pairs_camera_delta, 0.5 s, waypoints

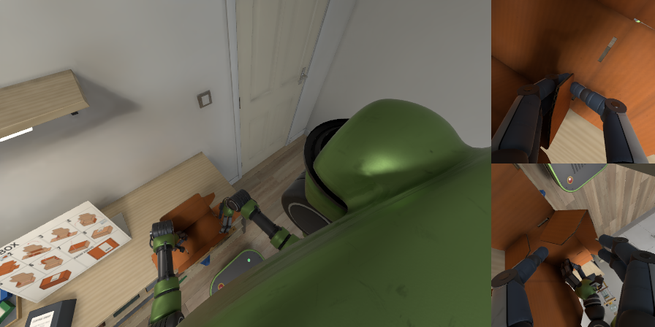R -123 309 843, -35 84 41, 29 51 -81, 73, tips 0 -46 146, 12 45 146, -12 44 147. L -338 411 877, 17 32 93, -44 87 -22, 0, tips 0 3 142, 12 -11 147, -12 -11 147. Base. Camera 1771, 0 -57 -82

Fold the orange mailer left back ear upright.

R: position x=+79 y=+12 z=+49 rotation rx=-33.0 ry=+27.4 rz=+19.3 grip=+1 thumb thumb_x=+0 thumb_y=-1 thumb_z=+0 index index_x=+0 index_y=+0 index_z=+0 | L: position x=+2 y=+5 z=+9 rotation rx=-2.4 ry=+3.3 rz=-2.3 thumb thumb_x=+0 thumb_y=-2 thumb_z=+0 index index_x=+0 index_y=+8 index_z=-3 middle middle_x=+0 middle_y=+10 middle_z=-3 | base forward=+0 left=+0 turn_left=+0.0
